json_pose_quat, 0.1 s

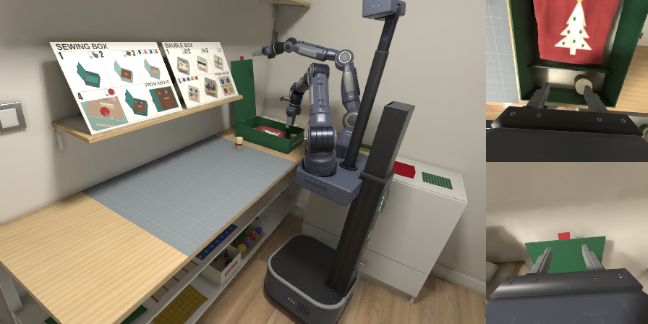R 730 -165 517, 93 13 -34, 14 -99 0, 59. L 432 -187 143, 6 1 -100, 14 -99 0, 68. Base. Camera -371 1301 684, 54 -71 -45, -76 -64 9
{"right": {"position": [0.730, -0.165, 0.517], "rotation": [0.040, -0.817, -0.055, -0.573], "gripper": 0.059}, "left": {"position": [0.432, -0.187, 0.143], "rotation": [0.004, -0.997, -0.069, -0.030], "gripper": 0.068}, "base": [0.000, 0.000, 0.000]}

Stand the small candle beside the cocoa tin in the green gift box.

{"left": {"position": [0.443, -0.159, 0.145], "rotation": [0.005, -0.997, -0.069, -0.039]}}
